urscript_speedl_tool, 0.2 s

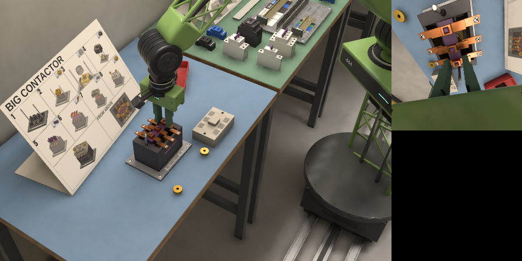R -82 924 934, 0 100 0, -84 0 54, 24. Base. Camera 1024, 1 71 70, 100 -1 0

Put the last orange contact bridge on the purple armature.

speedl(in_tool([0.000, 0.000, -0.014, 0.00, 0.00, 0.00]), a=5)
rq_move(193)
set_base([0.000, 0.000, 0.00])
